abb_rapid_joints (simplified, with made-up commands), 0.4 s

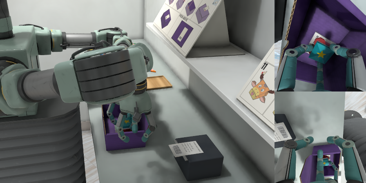R joints 122 47 -120 128 -101 87 87, 386 -221 879, 0 0 -100, -76 65 0, 44, tips 0 -30 147, 26 15 147, -26 15 147. L joints 85 11 -88 112 -134 114 120, 393 -24 804, 4 0 -100, 55 83 2, 56, tips 0 38 147, 26 -15 146, -33 -20 147. Torso joints 233. Base. Camera 225 -938 1386, 20 87 -44, 97 -22 1
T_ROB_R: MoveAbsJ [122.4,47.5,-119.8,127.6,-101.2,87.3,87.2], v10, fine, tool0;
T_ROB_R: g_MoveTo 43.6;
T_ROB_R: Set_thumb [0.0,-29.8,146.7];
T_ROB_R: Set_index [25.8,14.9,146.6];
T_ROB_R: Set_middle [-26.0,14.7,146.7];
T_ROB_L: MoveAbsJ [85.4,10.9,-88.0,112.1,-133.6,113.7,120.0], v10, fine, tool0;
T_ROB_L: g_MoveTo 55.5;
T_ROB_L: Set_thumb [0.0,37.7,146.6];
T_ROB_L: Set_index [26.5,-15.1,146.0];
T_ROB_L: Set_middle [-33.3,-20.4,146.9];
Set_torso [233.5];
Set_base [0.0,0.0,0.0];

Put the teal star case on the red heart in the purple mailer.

T_ROB_R: g_MoveTo 44.0;
T_ROB_R: Set_index [25.7,15.4,146.8];
T_ROB_R: Set_middle [-25.8,15.1,147.2];
T_ROB_L: g_MoveTo 67.9;
T_ROB_L: Set_thumb [0.0,43.8,146.8];
T_ROB_L: Set_index [34.1,-19.7,146.7];
T_ROB_L: Set_middle [-38.9,-23.3,147.1];
Set_base [0.1,0.0,0.0];
